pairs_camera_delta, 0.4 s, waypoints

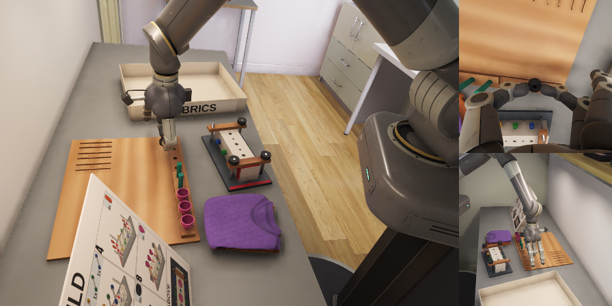R -177 -36 851, -15 76 64, -34 -64 68, 19, tips 0 -24 158, 30 109 169, 0 19 160, -30 110 169. Camera 588, 14 -77 -62

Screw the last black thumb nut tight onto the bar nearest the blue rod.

position x=+25 y=-33 z=-12 rotation rx=+4.0 ry=-23.2 rz=-19.1 grip=-14 thumb thumb_x=+0 thumb_y=+8 thumb_z=-4 index index_x=+0 index_y=-12 index_z=+6 middle middle_x=+0 middle_y=-12 middle_z=-6 ring ring_x=+0 ring_y=-10 ring_z=+6
